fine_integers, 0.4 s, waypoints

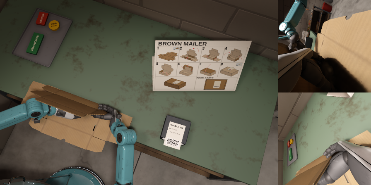R 527 -56 918, 1 99 -14, 63 -11 -77, 72, tips 14 3 125, 21 90 125, 5 89 125. L 508 64 834, 53 -7 -85, 7 100 -3, 90, tips 11 6 125, 18 -101 125, 4 -97 125. Base. Camera 324 -338 2173, 27 10 -96, 36 -93 0
52710,-5599,91779,-16338,-5810,-5140,7182,1378,279,12450,2062,9015,12544,522,8907,12479,50765,6359,83399,843,25804,-690,9040,1125,602,12452,1778,-10147,12528,440,-9729,12539,0,0,0

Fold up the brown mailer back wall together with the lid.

59403,-6413,92402,-14869,-5339,-3399,7075,1570,320,12370,2067,8970,12554,102,8954,12574,51025,6540,82184,833,26399,-361,7209,1481,90,12515,2082,-9693,12618,441,-9773,12539,-2,-35,3
